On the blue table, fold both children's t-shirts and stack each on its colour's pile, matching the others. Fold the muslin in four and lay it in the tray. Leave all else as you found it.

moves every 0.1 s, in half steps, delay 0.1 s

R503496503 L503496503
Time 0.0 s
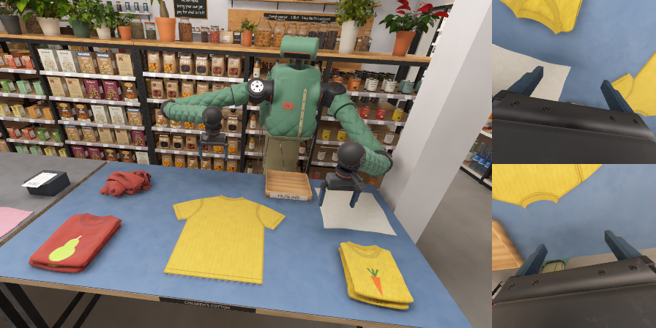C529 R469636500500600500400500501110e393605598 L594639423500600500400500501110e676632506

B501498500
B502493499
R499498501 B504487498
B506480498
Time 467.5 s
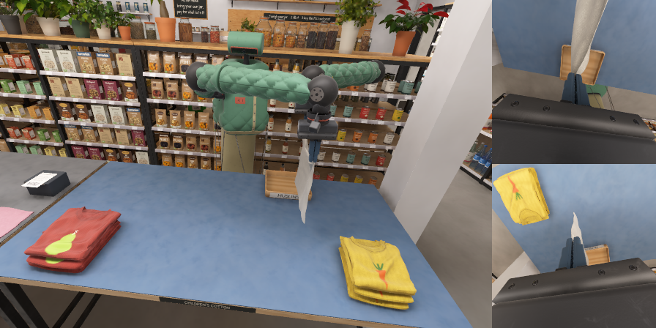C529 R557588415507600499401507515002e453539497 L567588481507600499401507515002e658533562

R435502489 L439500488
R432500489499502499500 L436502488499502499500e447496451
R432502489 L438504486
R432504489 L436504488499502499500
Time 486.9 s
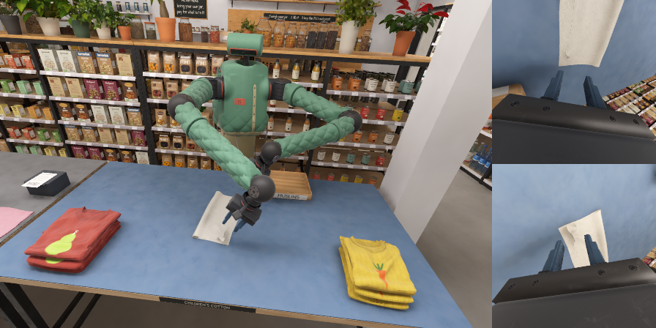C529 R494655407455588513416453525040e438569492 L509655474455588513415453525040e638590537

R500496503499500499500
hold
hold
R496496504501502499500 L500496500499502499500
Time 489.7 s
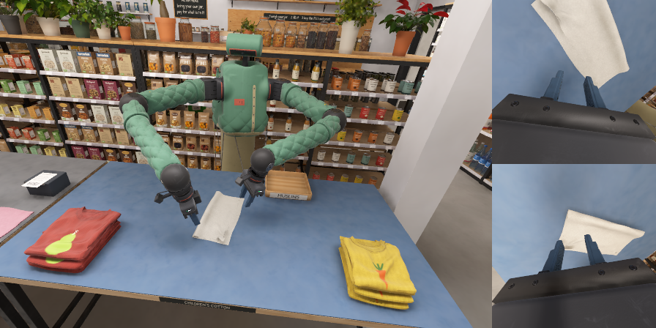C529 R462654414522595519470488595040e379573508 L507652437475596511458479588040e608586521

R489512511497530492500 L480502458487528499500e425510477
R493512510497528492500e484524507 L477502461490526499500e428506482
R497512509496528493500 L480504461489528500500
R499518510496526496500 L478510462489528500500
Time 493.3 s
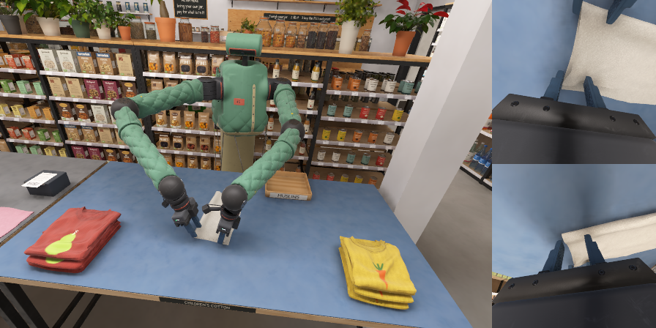C529 R462675418536593498518495598040e368583515 L487675411479597509519495598040e563599515

R500510503e521512487 L503510506
R500504503 L503506503
R500502503
hold
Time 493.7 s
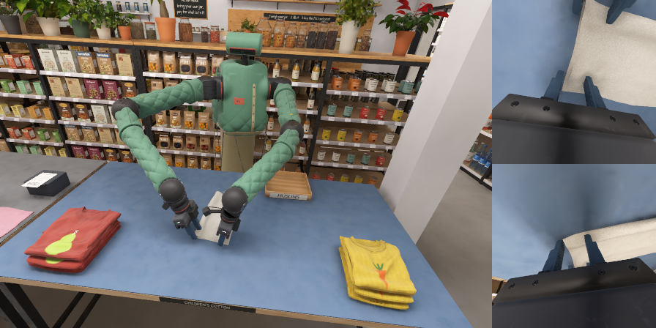C529 R462677418536593498518495598040e368582515 L487677411479597509519495598039e562600515

hold
hold
R501502504501500501495 L503502506501500501495
R501502507503500500490 L503502508501500501490
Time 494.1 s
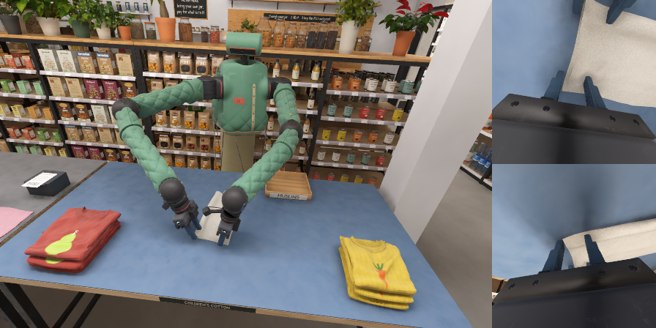C529 R462677418536593497518496598040e368583515 L487677412479597509519495598039e562600515

R503502508 L504502510
R503502511500500500492 L502502513501500499493
R503502514 L503502514
R503502514503500500495 L503502511500500500495
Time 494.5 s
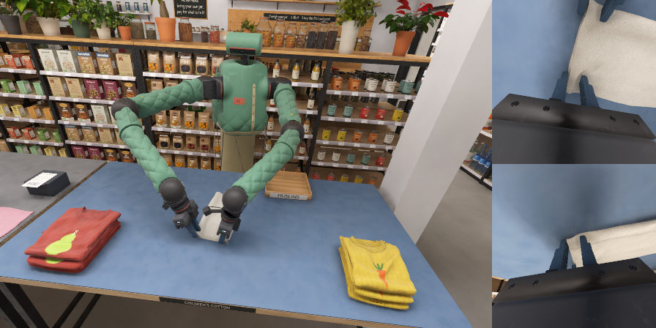C529 R462677419536593497518496598023e367582515 L487677413479597509519495598023e564600515

R503500511 L504502510
R503502508501500501494 L503502508500500500494
R503502508 L501502510
R503502508500500500494 L501502510500500500494
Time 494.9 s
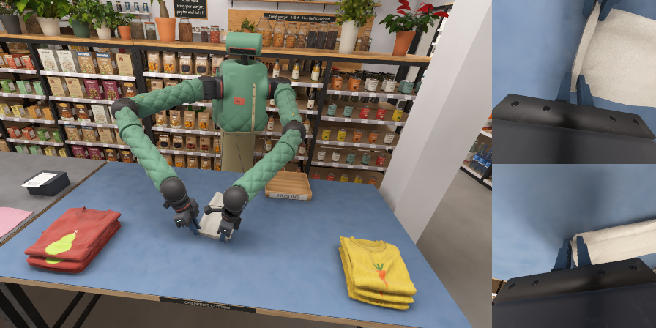C529 R462677420536593498518495598012e367582515 L487677414479597509519495598012e565600516

R504502513500500500494 L503502514500500500494
R503502514 L504504516
R503502511
hold
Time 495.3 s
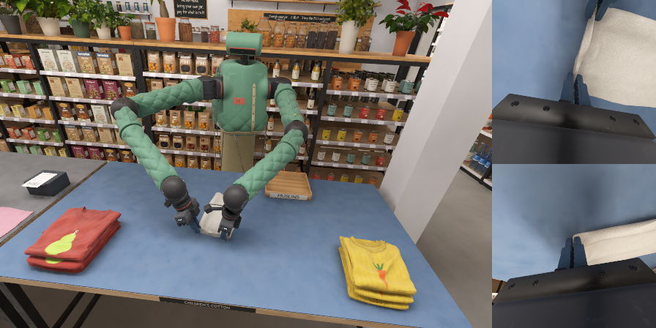C529 R462677422536593497519495598003e366582516 L488677415479597509519495598005e568600516

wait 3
R501498504 L503500506
R503494506 L503496506
R503488506499500501500 L501490507497500500500
R501478507496500501500 L501480507496500501500
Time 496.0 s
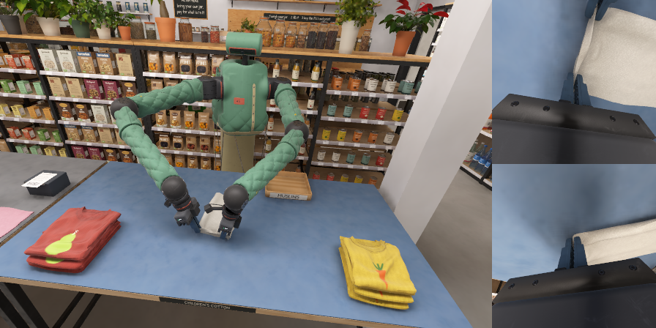C529 R463677422536593498519495598003e366582516 L488677416479597509519495598004e570600516

R500468508496500501500 L503470508496500501500
R501464510496500501495 L504462513494500500500
R503462511493500501500 L504460516493500501500
R504462516493500501500 L504462516492500503500
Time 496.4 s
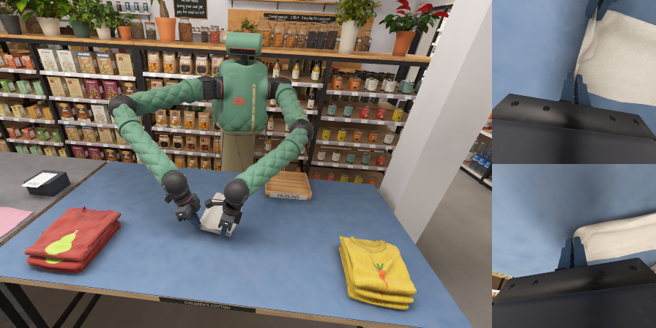C529 R463671423536593494519499598002e363578518 L488671417478597506519499598004e577597516

R506462523493500501500 L506464520492500503500e520488500
R506462525490500501500 L506462525490500501500
R504464530490500501500 L507462530490500501500
R507466532490500501500 L509466534492500503500
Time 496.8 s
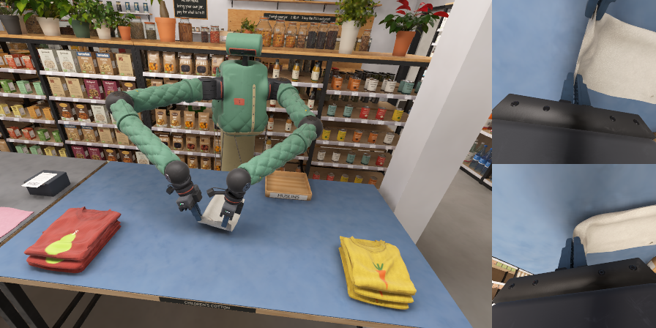C529 R463665427535593489519505598002e359576521 L489665421477597499519505598004e585593516

R509472534490500504500e496480504 L509470534492500503500
R510478535492500503500 L510476535490500501500
R509478537489500503500 L512482537489500503500
R507484538487500502500 L510486538489500503500
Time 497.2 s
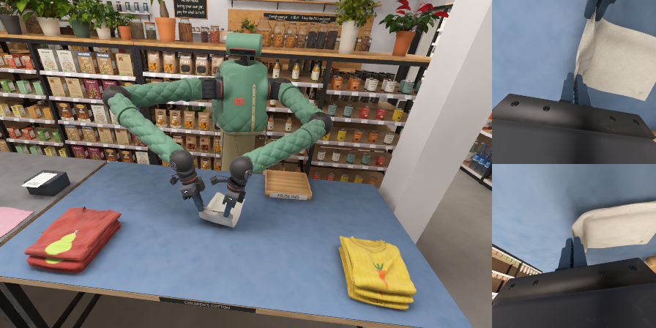C529 R465659434533593482518512598002e355571524 L490659428476597492519512597004e596589518

R509486540487500502500 L509486540487500502500
R510490541489500503500 L509486540487500502500e528494508
R510492541487500504500 L510490538489500503500
R510494538486500503500 L512496537487500504500
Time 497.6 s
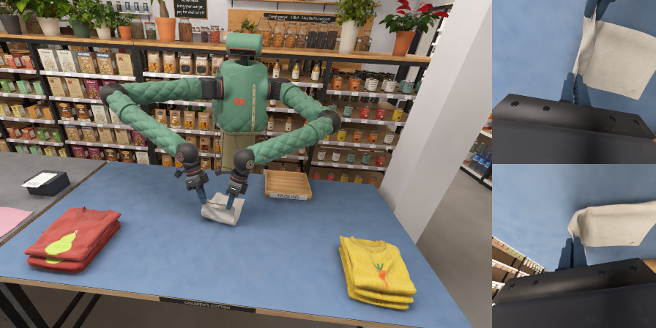C529 R467656442532591474518521596002e351569528 L492657436474595483518522596004e607586521

R510504535486500503500 L510506538486500503500
R510512535486500503500 L510512535486500503500
R509520534486500503500e503514497 L509520534486500503500
R507524532486500503500e503514497 L507526532486500503500e518516510
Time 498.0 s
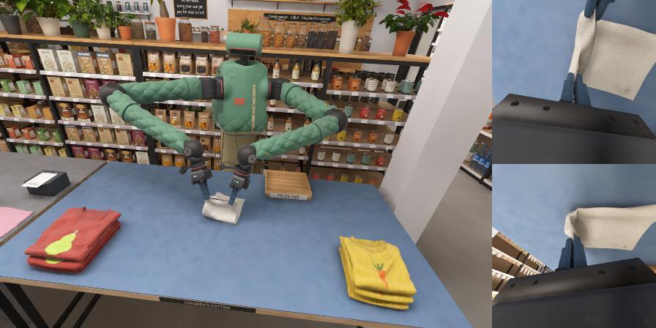C529 R469658450530588463518533593002e348571531 L494659444472592472517533593004e617587525

R506524531486500503500e503520497 L509524531487500502500e514518508
R509524534486500503500e503522497 L507520532486500503500e516522510
R509524534486500503500 L506524534486500503500
R507520532486500503500 L509522531486500503500
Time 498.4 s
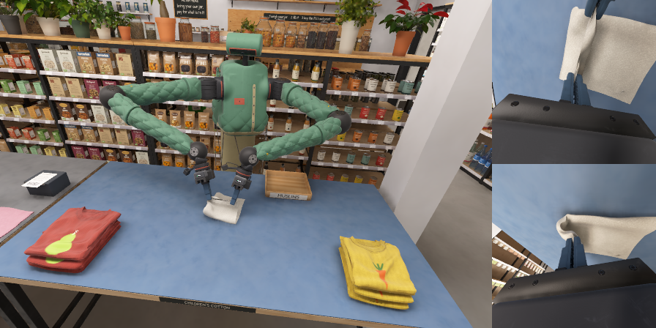C529 R470663456528585455517542589002e347573532 L495664450470589464517542589004e621589527

R507520532486500503500 L507522532486502503500
R509520531486500503500 L507520532489500503500
R507518530487500502500 L509518528490500501500
R506516528490500501500 L507516530490500501500
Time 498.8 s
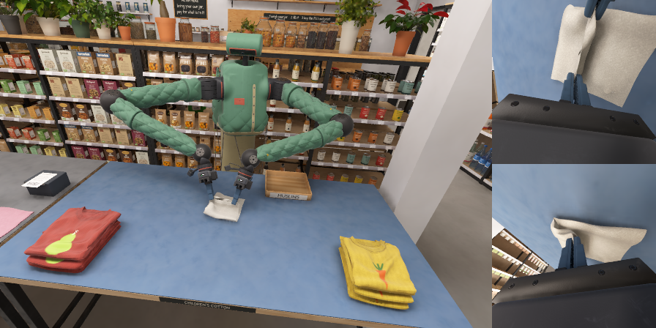C529 R472669463526580446516552584002e346580533 L497669457468584455516551584004e627595531

R504510521492500503500 L506510523490500501500
R504508518493500501500 L504508518493500501500
R503504514 L504504513496500501500
R501502510497500500500 L503502508
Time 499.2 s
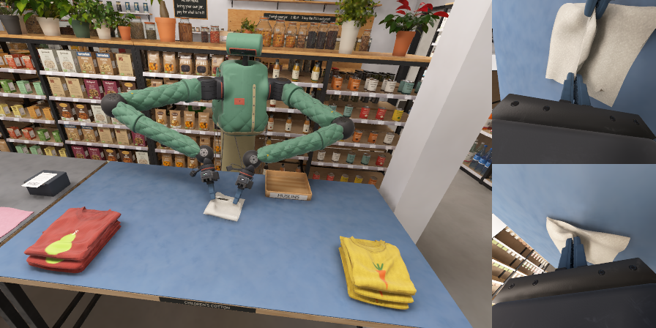C529 R472672467526577442515556581002e346583533 L497672461468581450515556581004e630598533

Re508498491
hold
hold
hold
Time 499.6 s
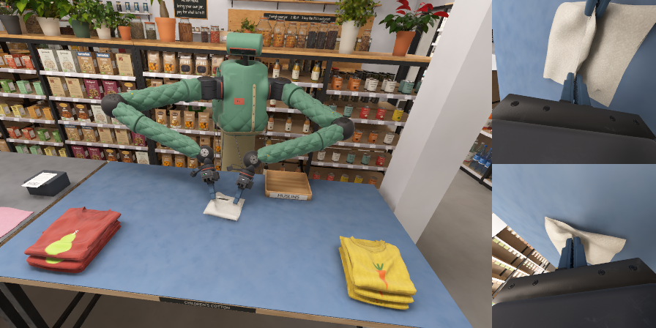C529 R472672468526576441515557580002e346583533 L498673462467580450515557581004e630599534

hold
hold
L503496503
hold
L503496503
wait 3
R501498507 L503498506
R504500513 L504500513
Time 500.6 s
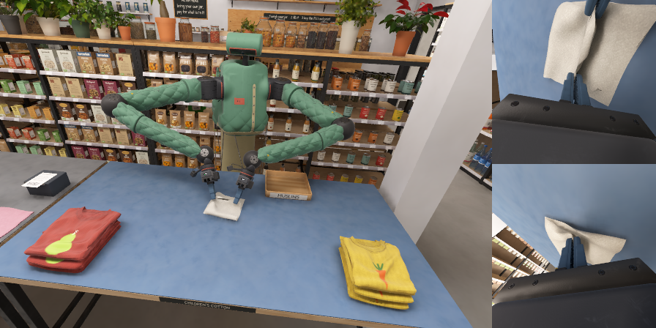C529 R472672468526576441515557581002e346583533 L498672462467580450515557581004e631599534

R506502517 L504502518
R507502521 L507502521
R507500524 L509502523
R507500524 L509502523
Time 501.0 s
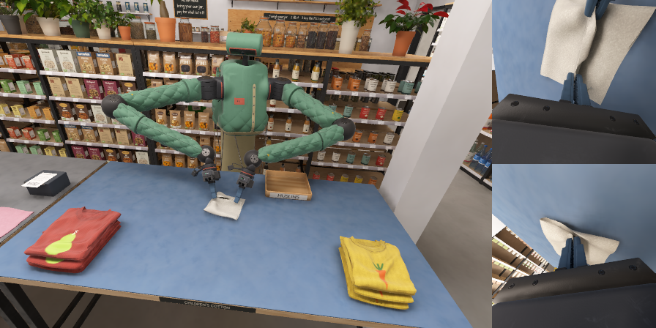C529 R474673472526576441515557580002e346585534 L499674466467580450515557581004e633600535

R506502523 L507502524e503506503
R507502524 L507502524e501502501
R504500521 L506500520
R504498516 L503498514
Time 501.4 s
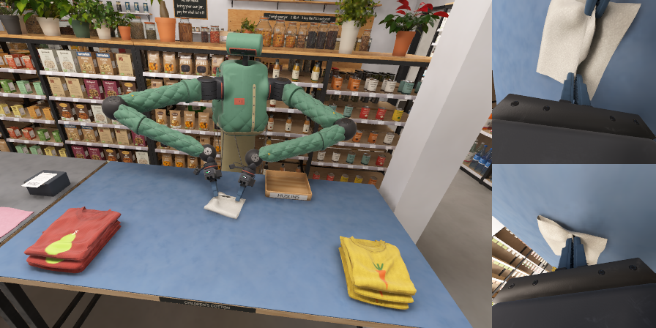C529 R475674476526576441515557580002e346586534 L500674470468580450515557581004e634601536

L503498508
R501498504
hold
hold
hold
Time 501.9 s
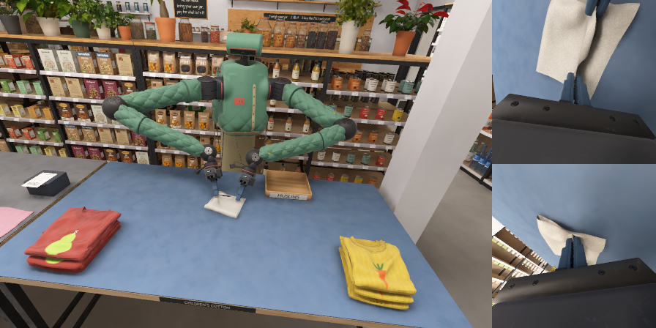C529 R475674477526576441515557580002e346586534 L500675471467580450515557581004e635601537

hold
R501492504 L501490504
R503484506499502501500 L501484504
R504478507 L503478503499502499500
R503476508500504500500e508488491 L503476503499504499500
R503478508500504500500 L504478504499504501500
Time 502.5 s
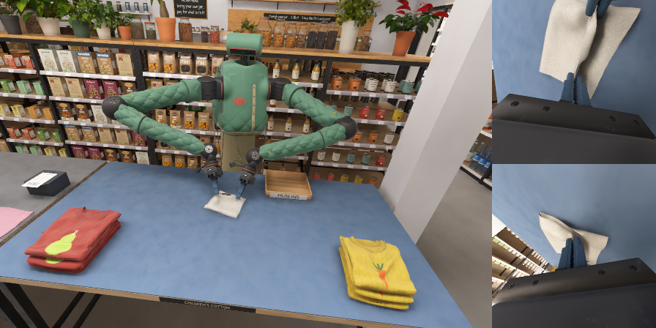C529 R475671478525576440516558580002e346585534 L500672471467580450516557580004e635598537

R504486510 L504486507499504501500
R504492513500504500500 L506494508500504500500
R504498513500506500500 L504500510500504500500
R504506513499506501500 L504506510500506500500
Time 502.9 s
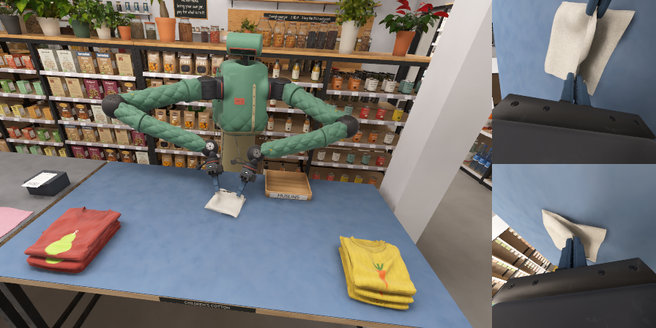C529 R476669480523576440519557580002e347584533 L501669472465580451518557580004e637597537

R504512513499506501500 L504510510500506500500
R504514510 L503514508500504500500
R504514507500504500500 L503516508500502500500
R501510504 L503512506500502500500
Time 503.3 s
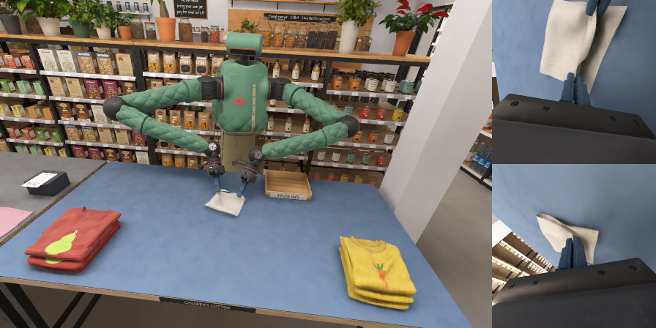C529 R477672482521576439521558579002e348587531 L501673474464580452521557579004e638599538

R501508504 L503506503
hold
hold
L501498504
